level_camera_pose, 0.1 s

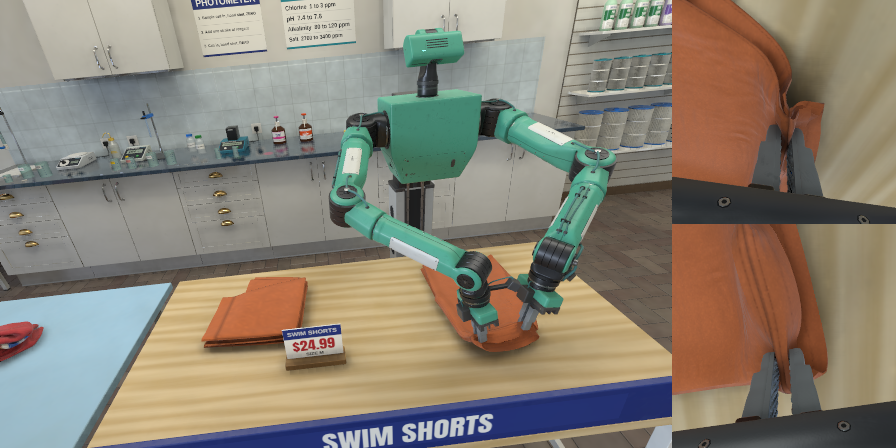R 314 685 690, 19 98 3, 17 0 -98, 11. L 441 686 721, -21 98 -3, 18 1 -98, 7. Base. Camera 741, -4 44 90, 100 8 0
R579671422519598503517500402011 L610672430479598497518501402007 B500500500

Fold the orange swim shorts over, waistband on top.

R579671423519598503518500402005 L610671431479598497518501402005
